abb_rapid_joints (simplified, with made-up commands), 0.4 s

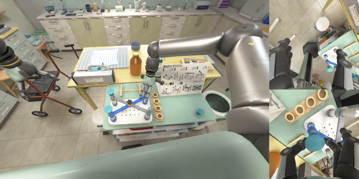R joints 102 32 -116 99 -70 14 9, 511 -169 202, -11 5 -99, -83 55 12, 28, tips 0 -23 143, 23 78 145, 0 22 145, -23 77 145. L joints 136 55 -137 95 -81 24 -107, 516 429 366, 0 0 -100, 65 -76 -1, 126, tips 0 76 145, 23 -74 147, 0 -74 147, -23 -74 147. Torso joints 842. Base. Camera 128 -10 760, 59 -10 -80, -16 -99 0
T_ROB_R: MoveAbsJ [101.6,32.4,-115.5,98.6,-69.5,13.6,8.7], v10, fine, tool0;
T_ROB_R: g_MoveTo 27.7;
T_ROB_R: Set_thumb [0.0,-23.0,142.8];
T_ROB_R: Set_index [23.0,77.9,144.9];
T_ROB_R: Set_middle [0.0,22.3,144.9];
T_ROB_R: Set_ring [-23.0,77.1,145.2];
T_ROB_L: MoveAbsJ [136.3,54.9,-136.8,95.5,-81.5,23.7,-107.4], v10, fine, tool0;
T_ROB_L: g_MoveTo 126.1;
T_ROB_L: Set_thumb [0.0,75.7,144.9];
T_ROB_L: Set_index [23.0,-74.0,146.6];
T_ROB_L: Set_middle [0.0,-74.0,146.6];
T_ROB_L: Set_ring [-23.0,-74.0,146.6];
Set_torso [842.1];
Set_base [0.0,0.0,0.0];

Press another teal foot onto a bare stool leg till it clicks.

T_ROB_R: MoveAbsJ [99.5,31.8,-116.3,97.0,-68.2,12.5,7.8], v40, fine, tool0;
T_ROB_R: g_MoveTo 12.1;
T_ROB_R: Set_thumb [0.0,3.3,131.4];
T_ROB_R: Set_index [23.0,78.4,144.7];
T_ROB_R: Set_middle [0.0,-20.0,121.9];
T_ROB_R: Set_ring [-23.0,77.2,145.1];
T_ROB_L: MoveAbsJ [135.9,54.4,-136.8,94.8,-81.3,24.0,-107.6], v10, fine, tool0;
Set_torso [841.1];
Set_base [-0.1,-0.1,0.0];
